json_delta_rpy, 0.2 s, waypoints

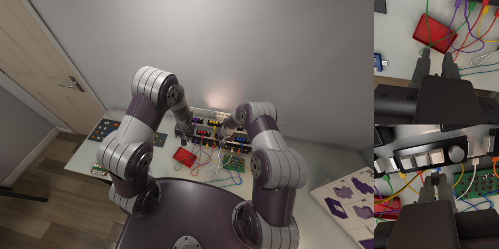R 485 -108 117, 7 0 -100, 0 -100 0, 11. L 396 113 232, 8 0 -100, 0 -100 0, 23. Base. Camera 15 16 907, 57 13 -81, 22 -97 0

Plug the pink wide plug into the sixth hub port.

{"right": {"position": {"x": 4.1, "y": -0.2, "z": 0.1}, "rotation": {"roll": 0.0, "pitch": -0.1, "yaw": 0.0}, "grip": 0.00}, "left": {"position": {"x": -0.2, "y": 0.0, "z": 0.1}}, "base": {"forward": -0.1, "left": 0.0, "turn_left": 0.0}}
